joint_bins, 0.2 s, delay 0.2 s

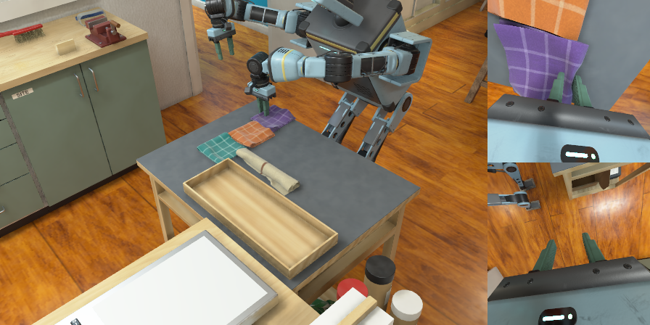R joints 136 64 -76 102 110 -107 -47, 474 -344 1008, -1 18 -98, 100 1 -1, 51. L joints 136 -4 -103 72 -74 86 75, 516 -67 865, -1 8 -100, 3 -100 -8, 19. Torso joints 308. Base. Camera 1586 1162 1890, -48 -62 -62, -76 65 -6

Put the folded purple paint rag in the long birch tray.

128 128 128 128 128 128 128 118 128 128 128 128 128 128 128 34 128 128 128 128
